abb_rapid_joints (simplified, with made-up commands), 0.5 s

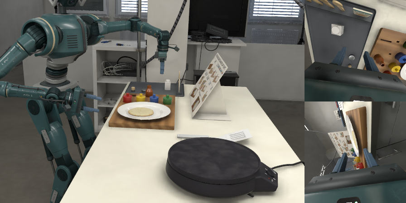R joints -37 44 -5 130 46 -6 74, 362 -197 921, 83 51 -24, -20 -12 -97, 50. L joints 100 63 -106 97 -87 82 -127, 465 353 991, 0 0 -100, 34 -94 0, 53. Torso joints 444. Base. Camera 1208 -1494 1432, -38 87 -30, 91 41 3
T_ROB_R: MoveAbsJ [-37.2,44.0,-5.5,129.8,45.6,-6.0,74.3], v10, fine, tool0;
T_ROB_R: g_MoveTo 49.9;
T_ROB_L: MoveAbsJ [99.5,63.4,-105.9,97.1,-86.8,82.3,-127.4], v10, fine, tool0;
T_ROB_L: g_MoveTo 53.5;
Set_torso [443.6];
Set_base [0.0,0.0,0.0];

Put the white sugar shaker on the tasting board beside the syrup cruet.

T_ROB_R: MoveAbsJ [-37.3,44.0,-5.4,129.9,45.6,-6.1,74.3], v10, fine, tool0;
T_ROB_L: MoveAbsJ [99.0,67.8,-109.8,86.4,-86.2,78.9,-142.6], v200, fine, tool0;
Set_base [0.0,-0.1,0.0];
